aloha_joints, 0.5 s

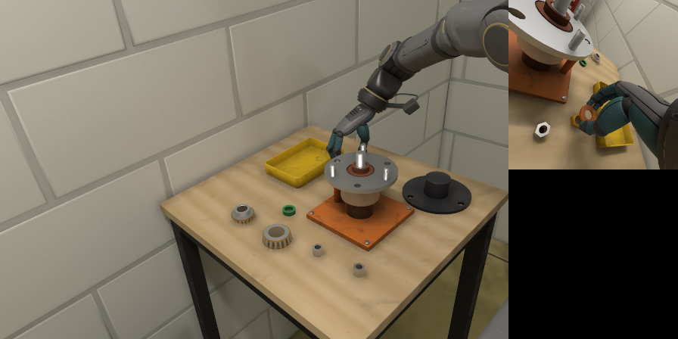R joints 2 39 -24 82 58 68 -107, 547 -58 48, -1 0 -100, 51 86 0, 29, tips 12 19 104, 20 60 105, 5 61 105. Torso joints 449. Base. Camera 67 562 504, 69 -52 -51, -65 -75 -12
[0.039, 0.684, -0.424, 1.439, 1.006, 1.180, -1.861, 0.36, 0.012, 0.019, 0.104, 0.020, 0.060, 0.105, 0.005, 0.061, 0.105, 0.449, 0.000, 0.000, 0.000]

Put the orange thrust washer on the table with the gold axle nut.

[0.060, 0.729, -0.401, 1.454, 1.032, 1.140, -1.913, 0.17, 0.013, 0.025, 0.103, 0.019, 0.056, 0.105, 0.005, 0.058, 0.105, 0.449, 0.000, 0.000, 0.000]
